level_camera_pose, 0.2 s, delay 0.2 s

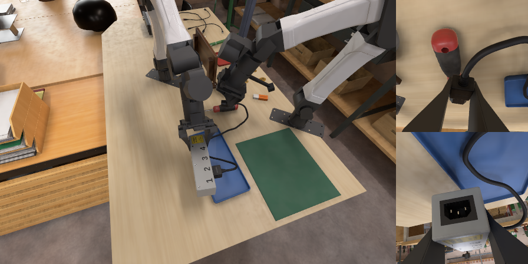R -4 483 282, 14 73 -67, 98 -2 18, 50. L 122 490 474, -40 91 6, -12 1 -99, 25. Camera 553, -1 82 57, 100 1 0
R499621321514573433598498518050 L530623369460591506488501401025

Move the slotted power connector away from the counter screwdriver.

R508624328527574439593497537040 L526621372460591490524500403015
